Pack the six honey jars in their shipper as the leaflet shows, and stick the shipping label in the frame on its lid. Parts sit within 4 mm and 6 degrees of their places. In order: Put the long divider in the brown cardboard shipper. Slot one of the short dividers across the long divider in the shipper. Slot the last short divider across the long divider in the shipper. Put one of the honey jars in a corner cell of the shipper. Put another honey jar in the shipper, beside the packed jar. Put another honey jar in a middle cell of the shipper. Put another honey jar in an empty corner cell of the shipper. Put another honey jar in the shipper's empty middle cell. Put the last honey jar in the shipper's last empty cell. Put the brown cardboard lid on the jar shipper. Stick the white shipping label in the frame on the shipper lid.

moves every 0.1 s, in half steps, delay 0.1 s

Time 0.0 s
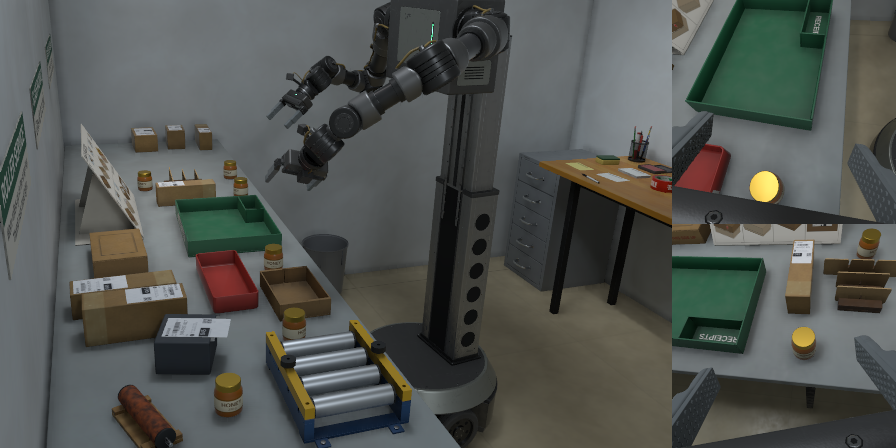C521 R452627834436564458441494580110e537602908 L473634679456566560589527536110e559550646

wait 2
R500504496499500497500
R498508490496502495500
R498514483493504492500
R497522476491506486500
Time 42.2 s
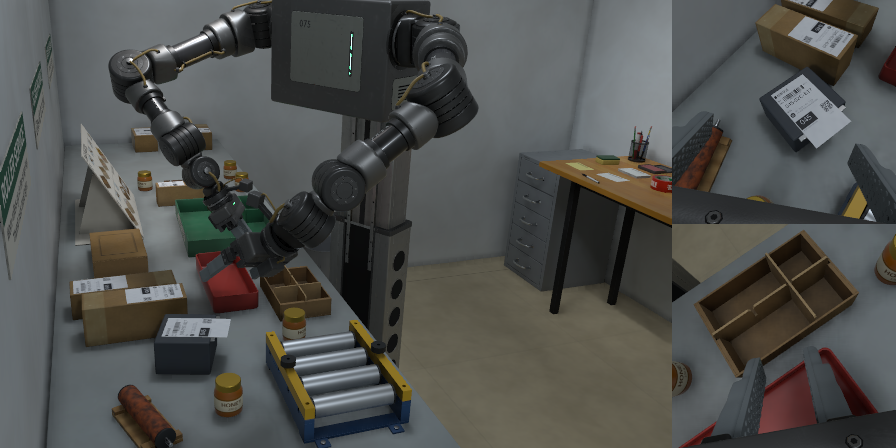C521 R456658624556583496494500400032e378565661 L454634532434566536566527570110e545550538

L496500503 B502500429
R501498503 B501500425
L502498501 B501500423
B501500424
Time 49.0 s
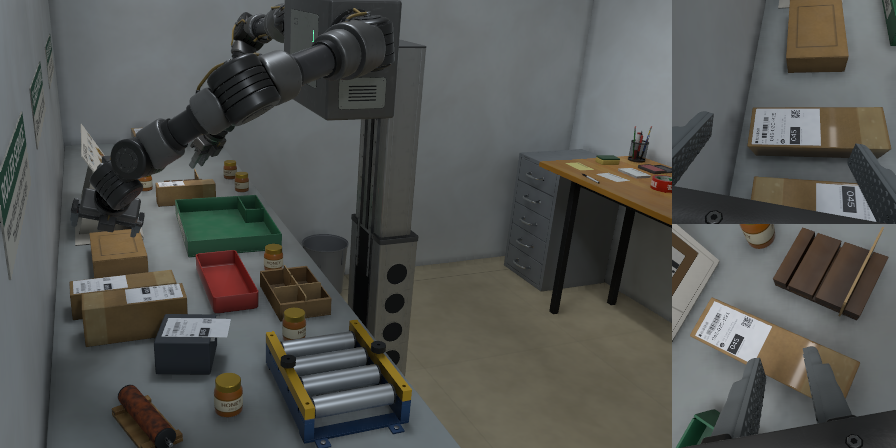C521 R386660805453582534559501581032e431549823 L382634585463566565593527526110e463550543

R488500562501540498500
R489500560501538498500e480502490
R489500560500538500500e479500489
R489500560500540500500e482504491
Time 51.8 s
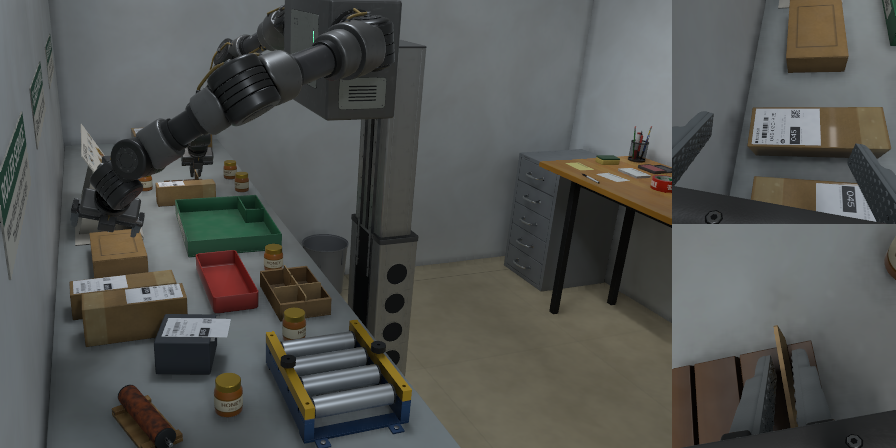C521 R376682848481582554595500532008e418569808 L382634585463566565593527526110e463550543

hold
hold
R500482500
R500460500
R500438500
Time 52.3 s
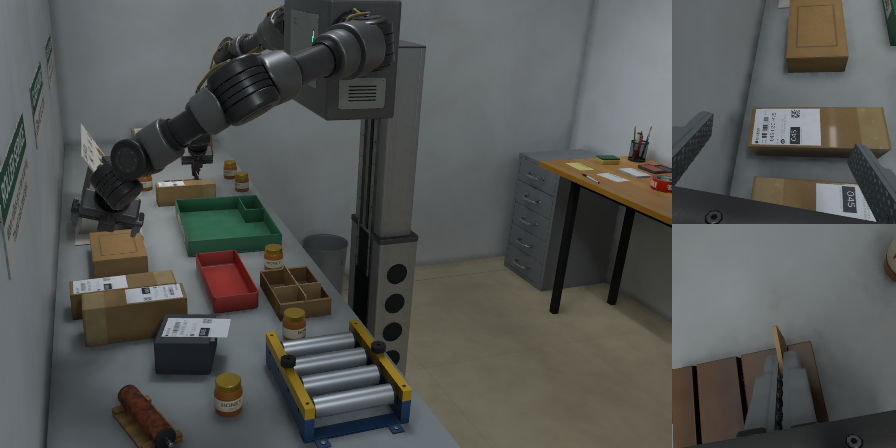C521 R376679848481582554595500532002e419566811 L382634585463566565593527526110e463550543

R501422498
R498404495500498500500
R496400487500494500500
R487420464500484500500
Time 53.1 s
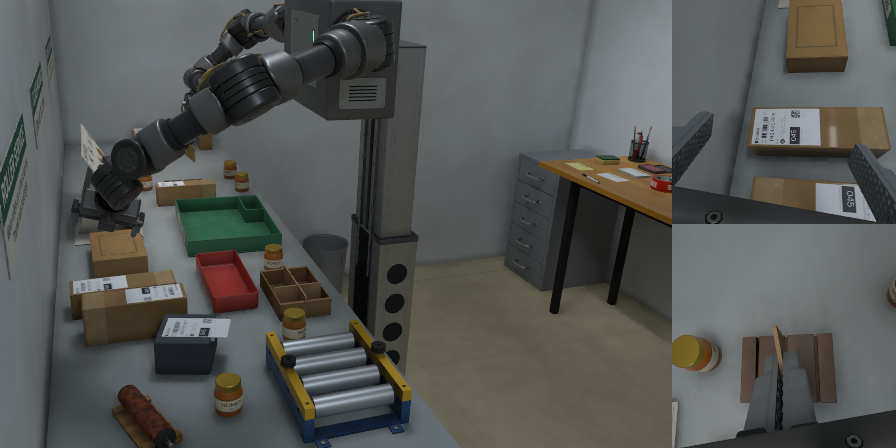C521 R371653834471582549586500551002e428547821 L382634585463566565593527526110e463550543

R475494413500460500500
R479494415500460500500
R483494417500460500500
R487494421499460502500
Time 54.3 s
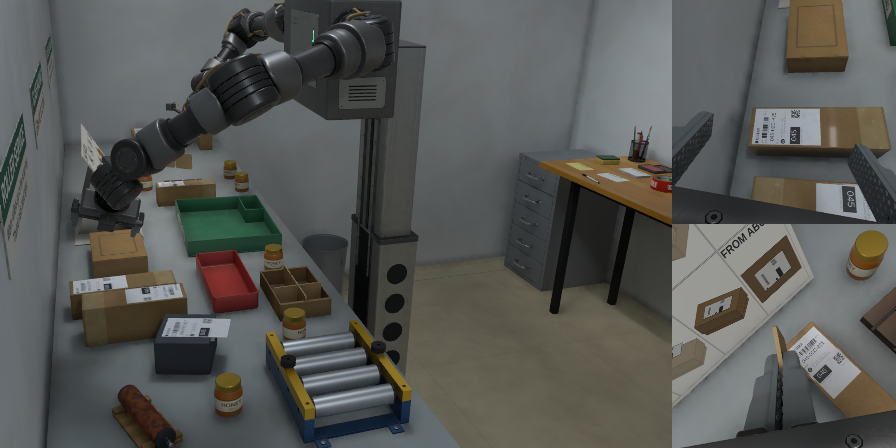C521 R366649784443582510517500599002e428547821 L382634585463566565593527526110e463550543

R518496431500460500500
R519496433500460500500
R522498432500458500500
R525498434498460499500
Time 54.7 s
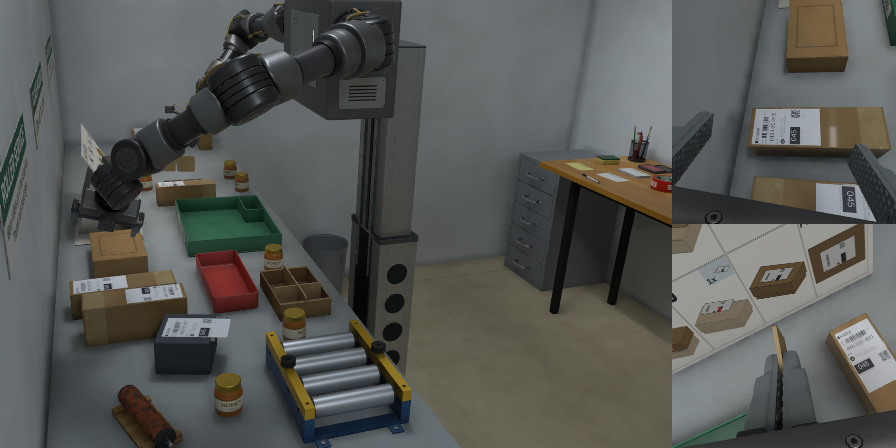C521 R369648770443582494488499599002e428548821 L382634585463566565593527526110e463550543

R528498433498460499500
R531498437500460500500
R532498438500460500500
R534498439500460500500
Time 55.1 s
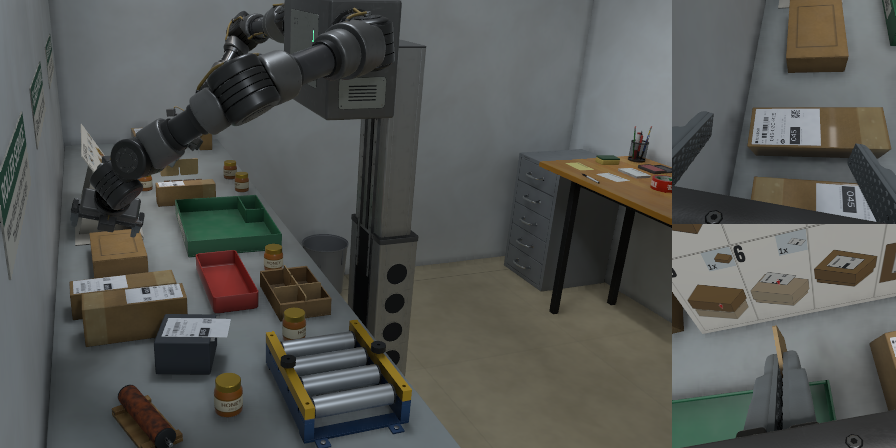C521 R375648757447582477459499591002e427549821 L382634585463566565593527526110e463550543

R536498440498460499500
R538500441500460500500
R539500442500460500500e485506490
R541500443500460500500e481504488
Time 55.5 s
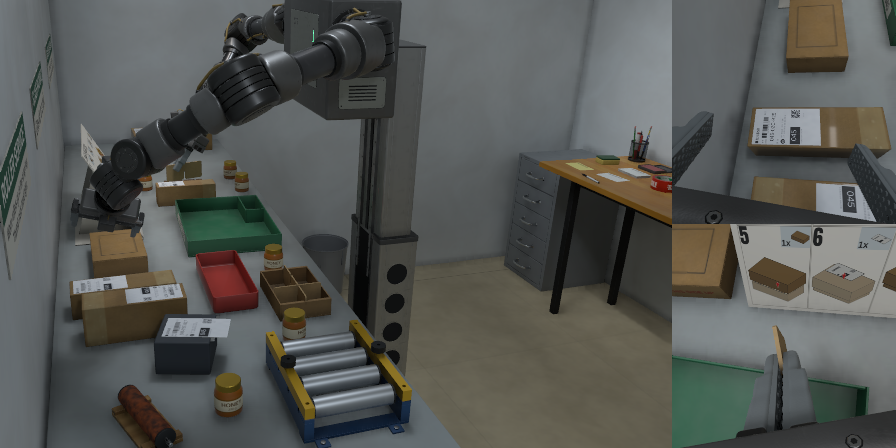C521 R383648744456582463435499576002e426551820 L382634585463566565593527526110e463550543

R543498443498458499500
R545500444498460499500
R546500443500460500500
R547500445500460500500
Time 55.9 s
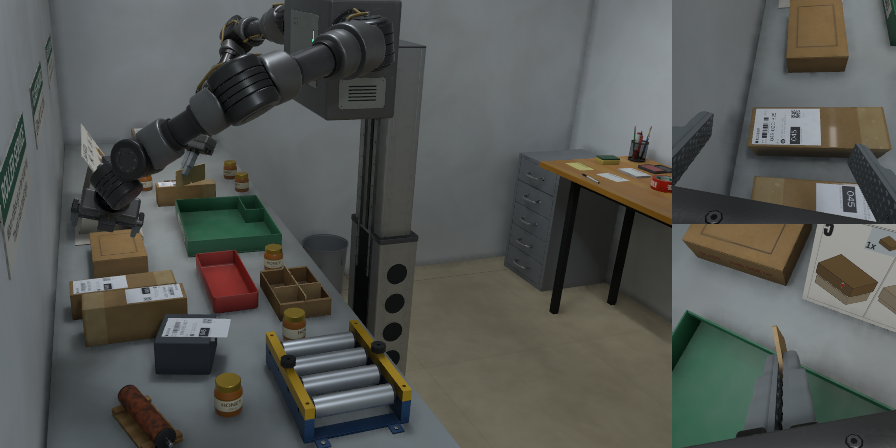C521 R392648732469582451416500554002e422552817 L382634585463566565593527526110e463550543

R547500445500460500500
R547500445501460498500
R547500445501460498500
R547500448500460500500
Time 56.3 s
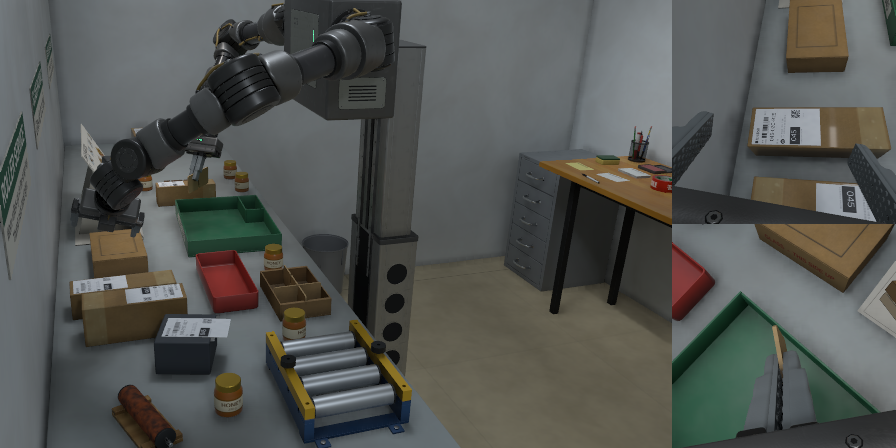C521 R402648721484582445404500527002e418555813 L382634585463566565593527526110e463550543

R549500449500460500500
R549500449500460500500
R547500448500460500500e457514453
R547500448500460500500
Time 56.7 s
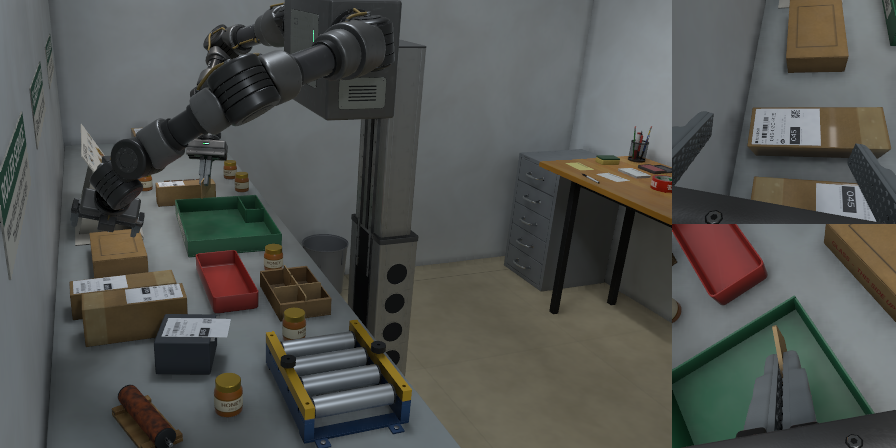C521 R413648709502582443400499495002e409560804 L382634585463566565593527526110e463550543

R547502448501460498500
R547502448501460498500
R545500449500460500500
R546500450500460500500
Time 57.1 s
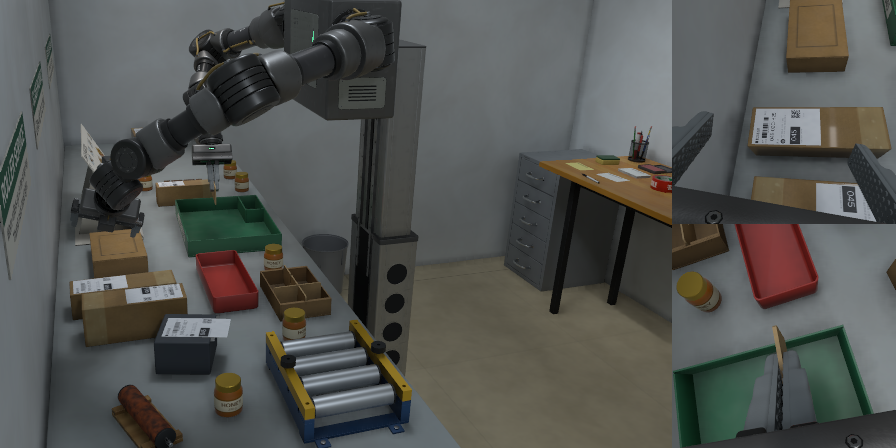C521 R423648698519582446406500467002e400564791 L382634585463566565593527526110e463550543

R546500450500460500500
R543500448500460500500
R541500447500460500500e459506406
R540502449501460498500
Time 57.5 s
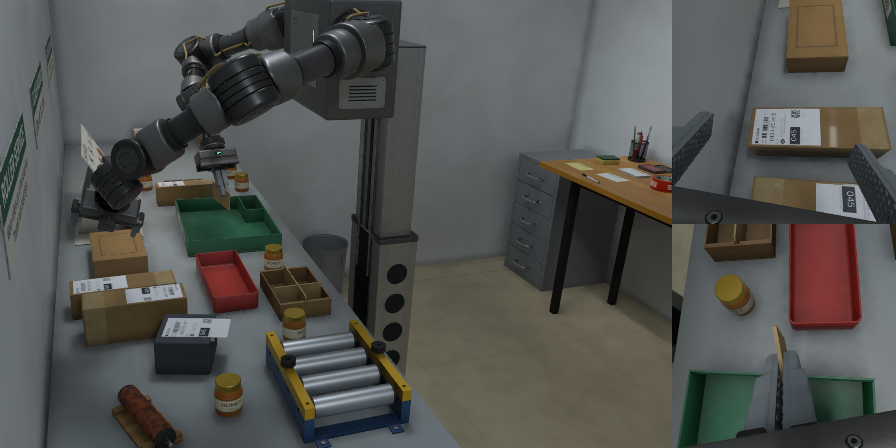C521 R431648689532582452417500444002e394566779 L382634585463566565593527526110e463550543

R537500450500462500500
R536500449500462500500
R534500448500460500500
R532500447500460500500
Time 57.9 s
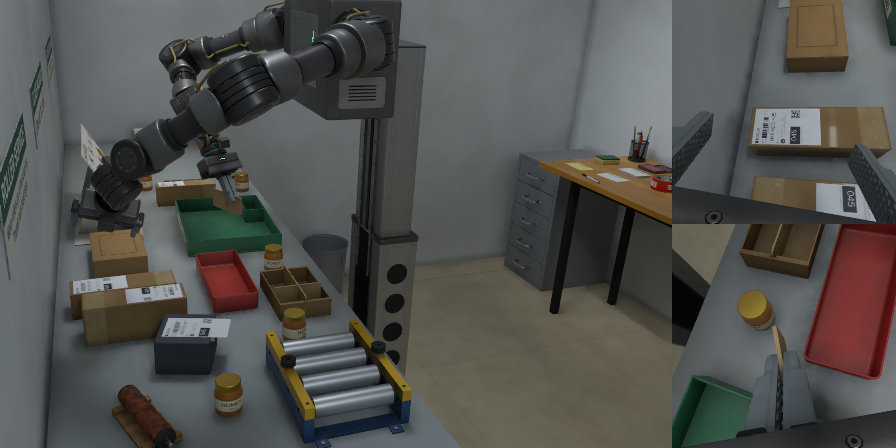C521 R439649677546582465439500421002e386567754 L382634585463566565593527526110e463550543

R531500444500460500500
R531500444500462500500
R530500446500462500500
R527498449500464500500
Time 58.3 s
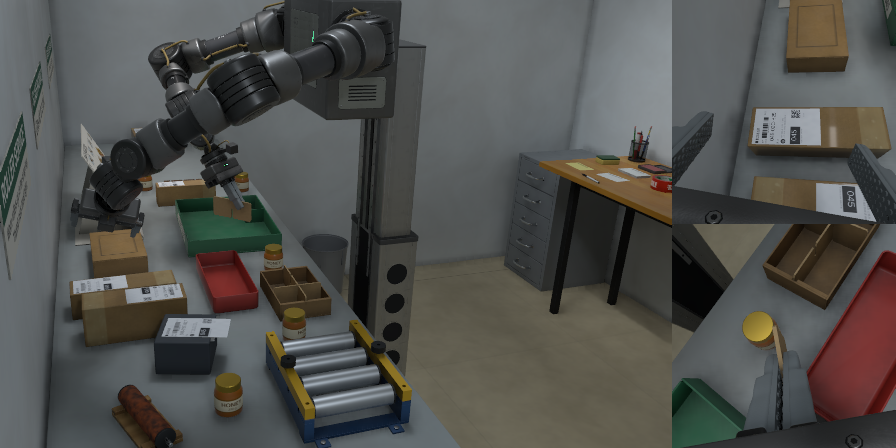C521 R446649665554582479464500407002e385567731 L382634585463566565593527526110e463550543

R520498456500468500500
R514500473500480500500
hold
R500500500
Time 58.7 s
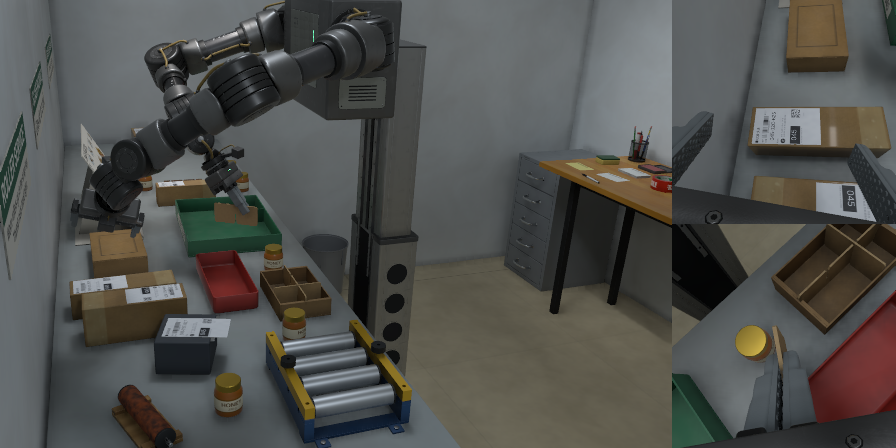C521 R449649659556582488479500402002e387566719 L382634585463566565593527526110e463550543

hold
hold
B500500507
B499500520
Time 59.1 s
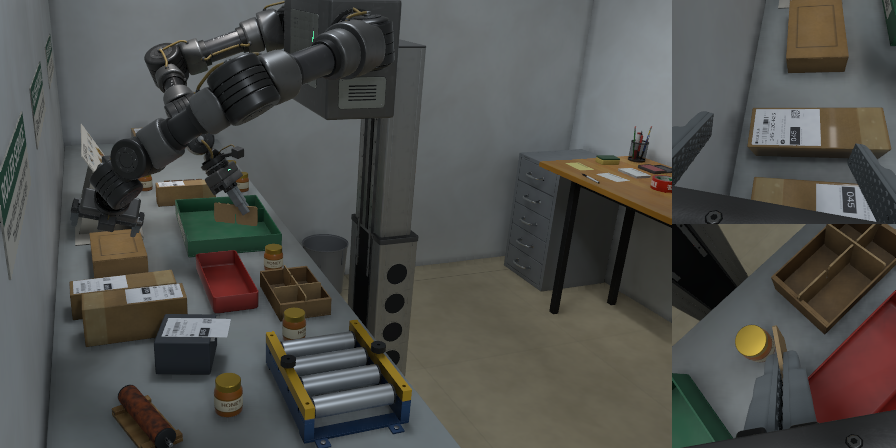C521 R449649659556582488479500402002e387566719 L382634585463566565593527526110e463550543

L502500496 B498500535
B497500548
L506498497 B496500558
B496500567
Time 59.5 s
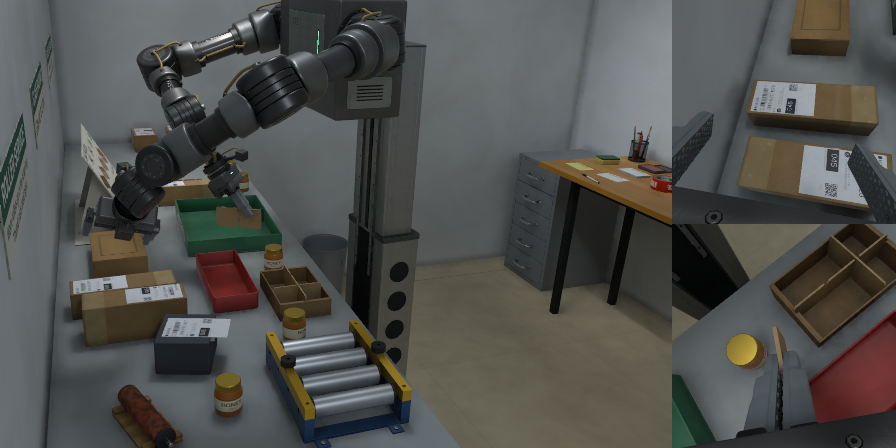C521 R453649652557582494489500401002e385566707 L394634571456567560589527536110e477550539

R503500499500498500500 L503498499 B496500573
B495500576
L501500498 B495500575
L502500501 B496500573
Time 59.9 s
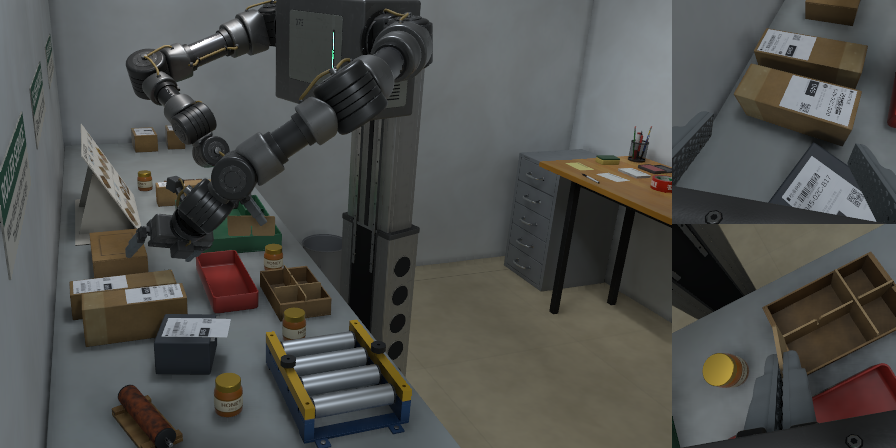C521 R463649641557582507512500401002e385566681 L423634549444566550580527554110e510550536

B496500568
B496500559
B497500548
L495498504 B498500536
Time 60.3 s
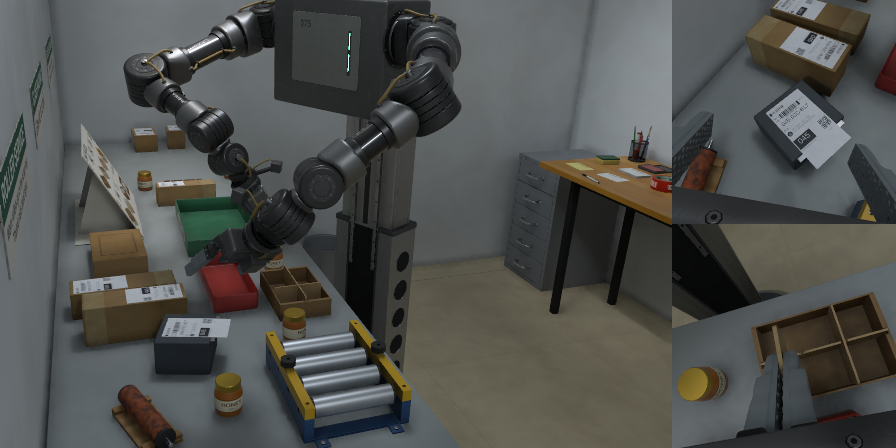C521 R475649632554582519532500405002e391566652 L455634534435566537567527570110e546550540

R496500503 B499500521
L495500502
R495500502500502500500 L493500501
L495500502
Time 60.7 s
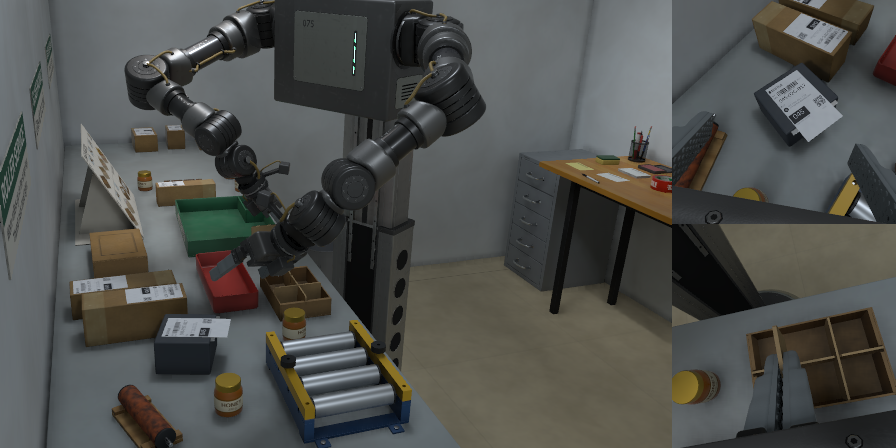C521 R477649631554582521535500406002e392566647 L461634533433566534564527572110e552550541

hold
hold
hold
hold
